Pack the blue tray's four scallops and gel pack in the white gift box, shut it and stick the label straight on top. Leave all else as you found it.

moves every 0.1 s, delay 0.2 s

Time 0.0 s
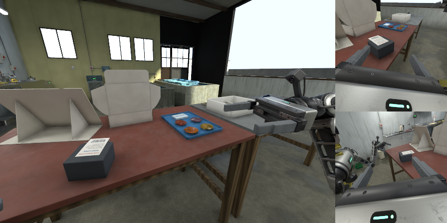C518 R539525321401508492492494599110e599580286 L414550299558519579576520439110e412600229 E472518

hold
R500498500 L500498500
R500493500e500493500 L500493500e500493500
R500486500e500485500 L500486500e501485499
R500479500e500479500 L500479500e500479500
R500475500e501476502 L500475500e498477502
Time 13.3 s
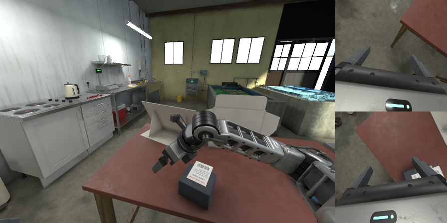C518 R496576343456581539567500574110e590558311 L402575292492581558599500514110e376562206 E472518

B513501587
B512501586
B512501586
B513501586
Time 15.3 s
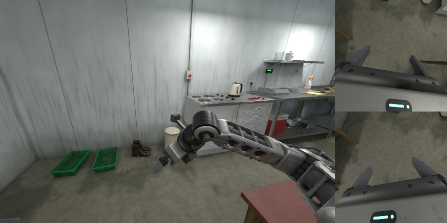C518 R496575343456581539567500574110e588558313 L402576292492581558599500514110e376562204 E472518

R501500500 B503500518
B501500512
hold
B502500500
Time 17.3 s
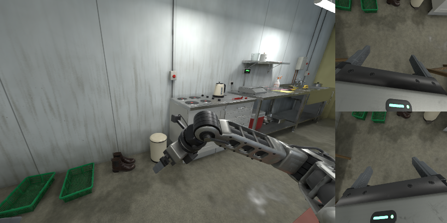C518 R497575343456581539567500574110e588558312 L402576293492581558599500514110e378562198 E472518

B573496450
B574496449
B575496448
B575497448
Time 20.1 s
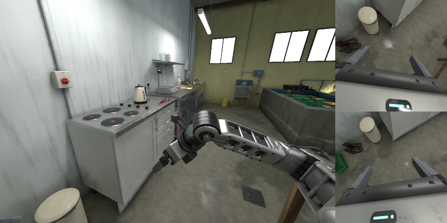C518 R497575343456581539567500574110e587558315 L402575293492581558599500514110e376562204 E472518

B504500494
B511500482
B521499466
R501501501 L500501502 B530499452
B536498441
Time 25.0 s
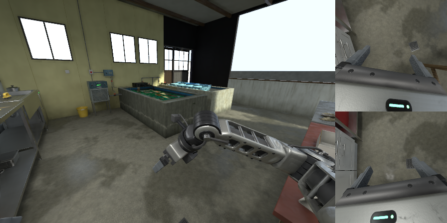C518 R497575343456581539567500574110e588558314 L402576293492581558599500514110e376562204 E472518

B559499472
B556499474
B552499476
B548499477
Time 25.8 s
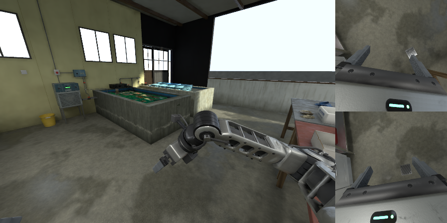C518 R497575343456581539567500574110e588558314 L402576293492581558599500514110e376562204 E472518

B528500487
B523500489
B518500491
B513500493
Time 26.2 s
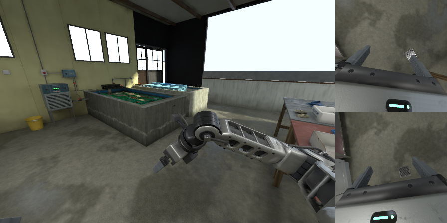C518 R497576343456581539567500574110e588558314 L402575293492581558599500514110e376562203 E472518

B509500496
hold
R499500500 B503500499
B505500496
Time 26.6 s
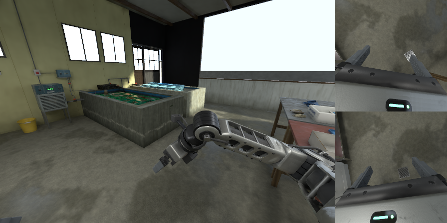C518 R497576343456581539567500574110e588558314 L402575293492581558599500514110e376562203 E472518

B509500493
B514500491
B519500488
R500500500 B523500485
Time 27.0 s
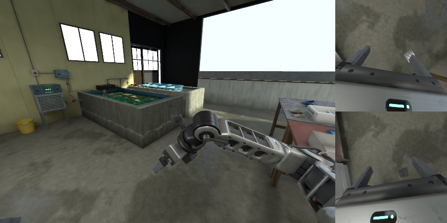C518 R497575343456581539567500574110e587558314 L402575293492581558599500514110e376562203 E472518

B527499482
B530499479
B534499477
B538499474
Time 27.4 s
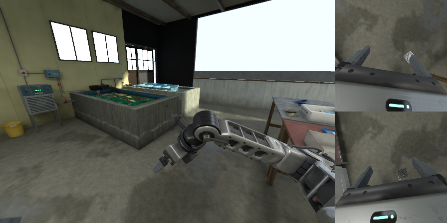C518 R497575343456581539567500574110e588558315 L402575293492581558599500514110e376562204 E472518

B542499472
R501501501 B546499469
B549499467
B552498465
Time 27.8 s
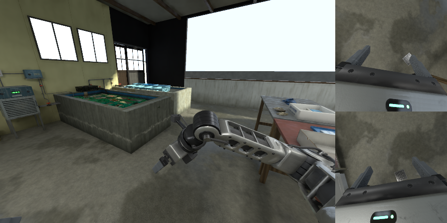C518 R497575343456581539567500574110e588558314 L402575293492581558599500514110e376562203 E472518

L501500501 B556498463
B559498461
B561498459
B563497457
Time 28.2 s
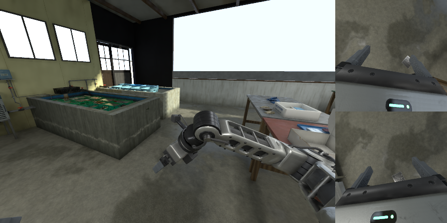C518 R497575343456581539567500574110e588558314 L402575293492581558599500514110e376562204 E472518

L500500500 B566497455
B568497454
B570497453
B572497452
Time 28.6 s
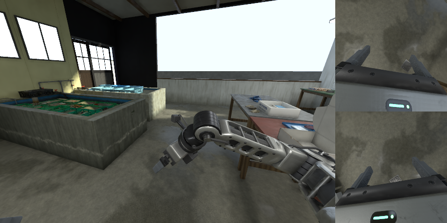C518 R497575343456581539567500574110e588558314 L402575293492581558599500514110e376562204 E472518

B573497451
B574497450
B575496449
B576496448
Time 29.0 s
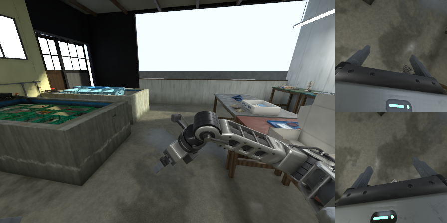C518 R497576343456581539567500574110e588558314 L402576293492581558599500514110e376562204 E472518

B577496448
B577497448
B577497448
B576496449
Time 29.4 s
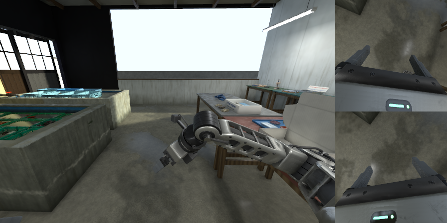C518 R497576343456581539567500574110e588558314 L402576293492581558599500514110e376562204 E472518

B576496449
B575496449
B574497450
B573497451
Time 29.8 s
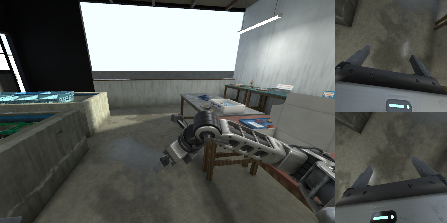C518 R497576343456581539567500574110e588558314 L402575293492581558599500514110e376562204 E472518

B572497452
B570497452
B568497454
B566497455
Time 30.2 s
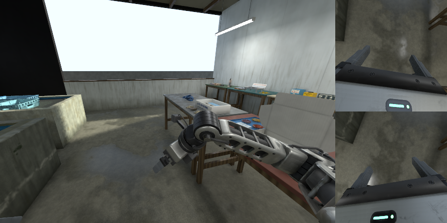C518 R497576343456581539567500574110e588558314 L402576293492581558599500514110e376562204 E472518

B564497457
B561498459
B558498461
B555498463
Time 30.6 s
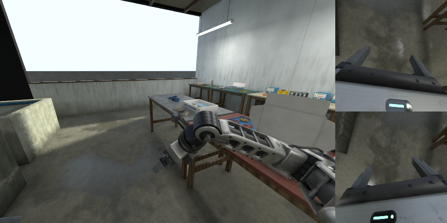C518 R497576343456581539567500574110e588558314 L402576293492581558599500514110e376562204 E472518

B552498465
B549499467
B546499469
B542499471
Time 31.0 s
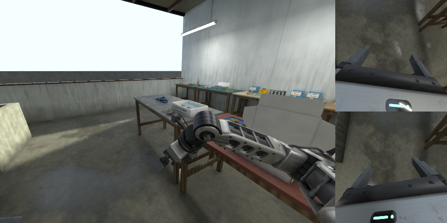C518 R497576343456581539567500574110e588558314 L402576293492581558599500514110e376562204 E472518

B538499474
B535499477
B531499480
B527500482
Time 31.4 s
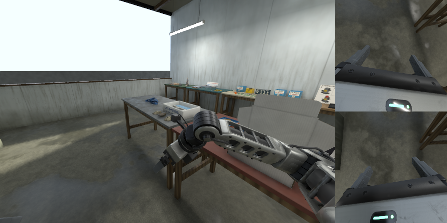C518 R497576343456581539567500574110e588558314 L402576293492581558599500514110e376562204 E472518

R499499499 L500500499 B522500485
R499499499 B518500488
B514500490
B510500493
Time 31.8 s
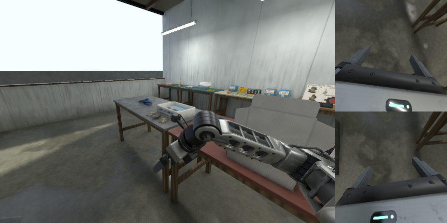C518 R497575343456581539567500574110e588558314 L402576293492581558599500514110e376562203 E472518

B505500496
L500499499 B502500497
B505500489
B511500476
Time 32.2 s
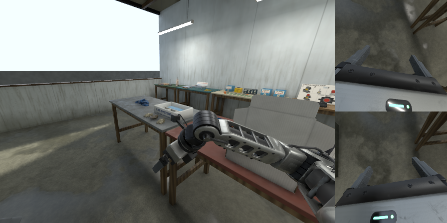C518 R497575343456581539567500574110e588558314 L402576293492581558599500514110e376562203 E472518

L500501502 B518499462
R501501501 B523499450
L501500501 B528499440
L501500501 B531498432
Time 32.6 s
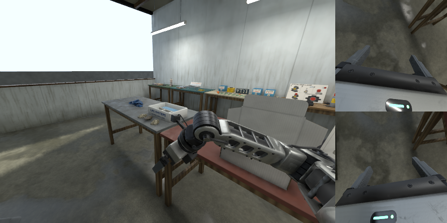C518 R497575343456581540567500574110e588558315 L402575293492581558599500514110e376562203 E472518

B534498427
R501500501 B535497424
B534497424
B533498427
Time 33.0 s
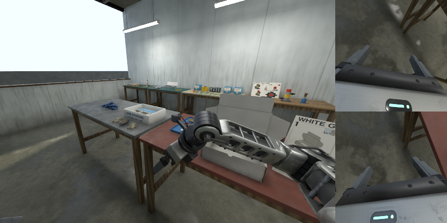C518 R497575343456581539567500574110e588558314 L403576293492581558599500514110e376562204 E472518

B531498433
B527498440
B522499450
R500500499 B517500461
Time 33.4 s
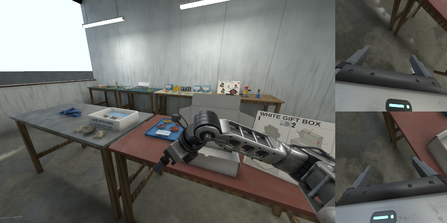C518 R497575343456581539567500574110e588557314 L403576293492581558599500514110e376562204 E472518

L499500499 B512500475
L499500499 B506500488
R499500500
R499499499
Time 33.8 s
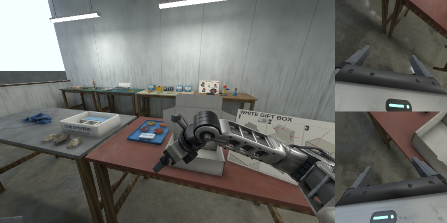C518 R497576343456581539567500574110e588558314 L402576293492581558599500514110e376562204 E472518

hold
L500500500
hold
hold
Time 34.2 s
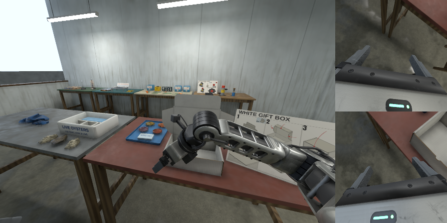C518 R497575343456581539567500574110e587558314 L402575293492581558599500514110e376562203 E472518

R507491504499502499500 L492504503500498500500
R514480509498504498500 L483508506500496500500
R521469513497507498500 L474512509500495500500
R526463516497508497500 L468514512500493500500
R529460518497509497500 L465515513500492501500
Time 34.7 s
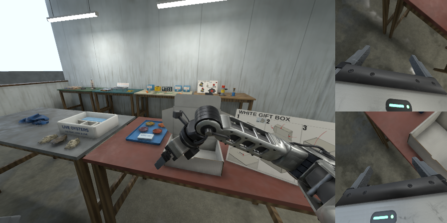C518 R499571344458582540569500572110e588556315 L399577294490581558599500517110e376562203 E472518

R529460518496509497500 L467515512500493500500
R528461517496509497500 L474512509500495500500
R527462516497508497500e496477505 L482507506500496500500
R522470513498507497500e500476502 L491503503
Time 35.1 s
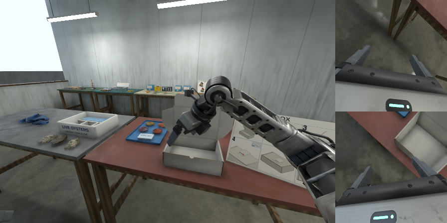C518 R511555352467585540578501563110e588549316 L385583299485581556596500527110e376564203 E472518

R516479510498505498500e501480501
R508489505
L500500500
hold
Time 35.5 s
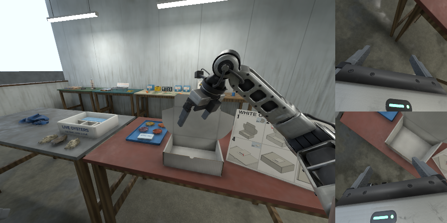C518 R521542357474588539584500555110e587540318 L380585301483581556595500530110e377565203 E472518

hold
B502500497
B508500487
B518500472
R500501502500501500500 L500501502 B528499457
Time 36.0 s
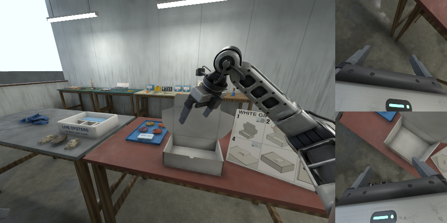C518 R521541358474588539584500554110e587539318 L380585301483581556595500530110e377565203 E472518

R501501502 L500501503 B536498444
B542497435
L501500501 B546497429
B547497427
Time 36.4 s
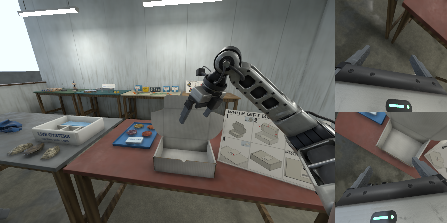C518 R522541358475588540584500554110e587539318 L380585301483581556595500530110e377565204 E472518

B546497427
B544497431
B540498438
B533498448
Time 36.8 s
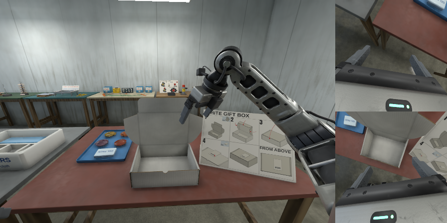C518 R522541358474588540584500554110e587539317 L380585301483581556595500530110e377565204 E472518

R500500499 B525499461
L500499498 B516499475
R499499499 B507500489
R498499499 L499499498 B508500494
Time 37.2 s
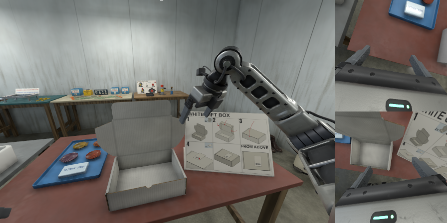C518 R522541358474588539584500554110e587539317 L380585301483581556595500530110e377565204 E472518

B520500489
B536499479
R500503503 L500503503500500500500 B548499471
B556499466
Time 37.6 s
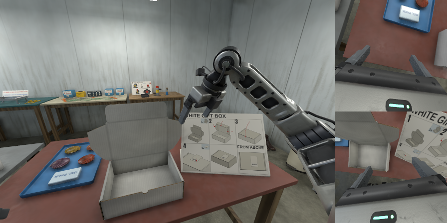C518 R521540358474588540584500554110e586540319 L380585301482581556595500530110e376565204 E472518

L500500501 B560498464
R500500501 B560498465
B554498468
B545499473
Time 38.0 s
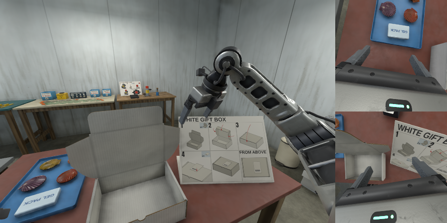C518 R521541358474588540584500554110e587540318 L380585301482581556595500530110e377565203 E472518

B532499480
B517500489
R500499499 L500499498
hold
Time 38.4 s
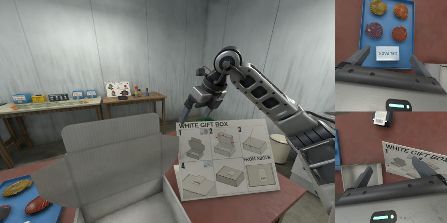C518 R522541357475588539584500554110e587539317 L380585301483581556595500530110e377565204 E472518

hold
hold
hold
hold
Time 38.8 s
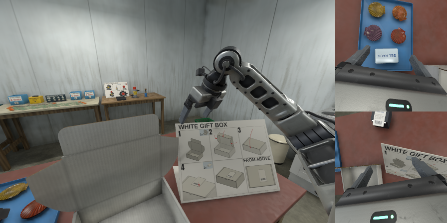C518 R521541358474588540584500554110e587539318 L380585301482581556595500530110e377565203 E472518

E502502
E519514
E548536
E579560
E600576
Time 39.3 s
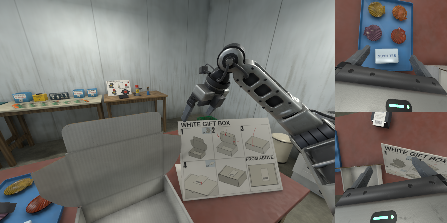C520 R526540357476588541586500551110e590539314 L383585305485581557596500527110e376564208 E474520

E600577
E580561
hold
hold
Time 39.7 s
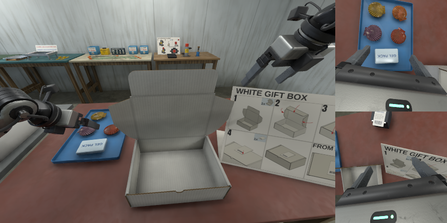C537 R573534338493588547599500514110e616532274 L421578345507581558599500488110e377558258 E497537

hold
hold
hold
hold
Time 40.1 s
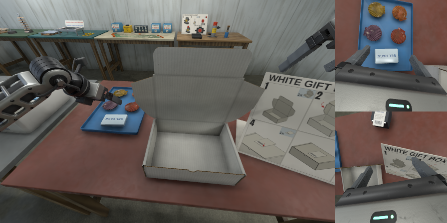C542 R585532329499588547600500502110e621531261 L435576354514581557597500476110e381556272 E503542

hold
L504504510501499500495
L508508521502498500486
L513512531503497499500
L515514538504496499500
L516516542504495500500
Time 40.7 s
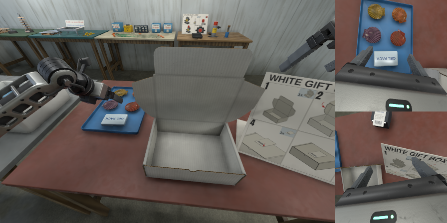C542 R585532329499588547600500502110e621531261 L437578359513580558597500478096e384558275 E503542

L517516543505495500500
L517516543505495499500
L517516543505495499500
L516515543505495500500
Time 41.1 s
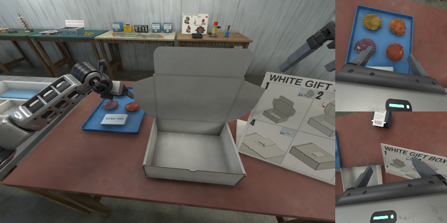C542 R585532329499588547600500502110e621531261 L443585376510577563599500484096e396563286 E503542

L516515540505495500500
L512511532504496499500
L508508522
L504504511502499500500
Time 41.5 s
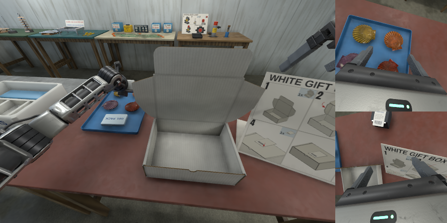C542 R585532329499588547600500502110e620531261 L450591394506572569600500491096e411565295 E503542

L502501504
hold
hold
L500505506
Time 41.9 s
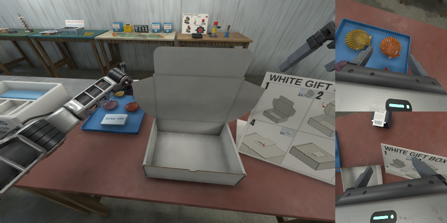C542 R585532329499588547600500502110e621531261 L453594400505570571600500493096e416565298 E503542

L501511513
L502515517
L502516517
L502517518
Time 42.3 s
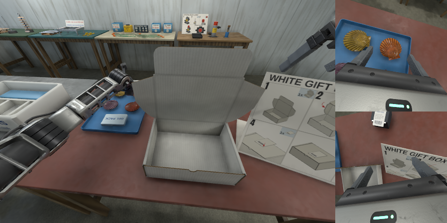C542 R585532329499588547600500502110e621531261 L453597403505570571600500493096e421564300 E503542

L502516518
L501514516
L501511513
L500506507
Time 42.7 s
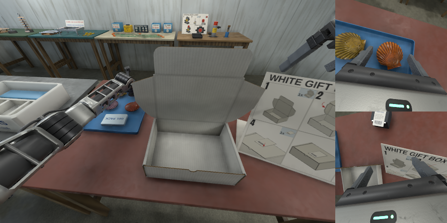C542 R585532329499588547600500502110e621531261 L454604411505571571600500493096e430561304 E503542

L500502502
hold
L500500500500500500495
hold
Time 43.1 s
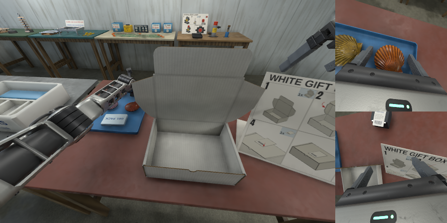C542 R585532329499588547600500502110e621531261 L454606413505570571600500493096e434559305 E503542

L500500500500500500495
hold
L500500500500500500495
hold
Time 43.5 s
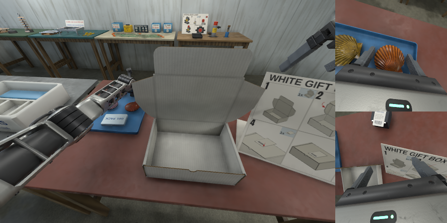C542 R585532329499588547600500502110e621531261 L454606413505570571600500493086e434559305 E503542

L500500500500500500495
hold
L500500500500500500495
hold
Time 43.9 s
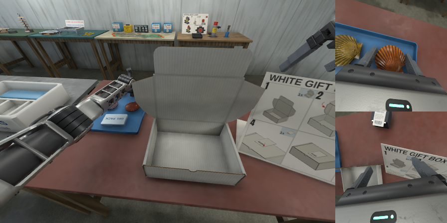C542 R585532329499588547600500502110e621531261 L454606413505570571600500493077e434559305 E503542

hold
L500500500500500500495
L500500500500500500495
L500500500500500500505
L500500500500500500505
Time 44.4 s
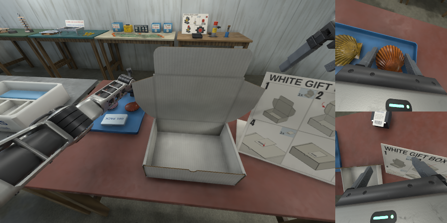C542 R585532329499588547600500502110e621531261 L454606413505570571600500493073e434559305 E503542

L500498499
L500488496500500500505
L499477491
L497472483499500500500
L494475473498501500505
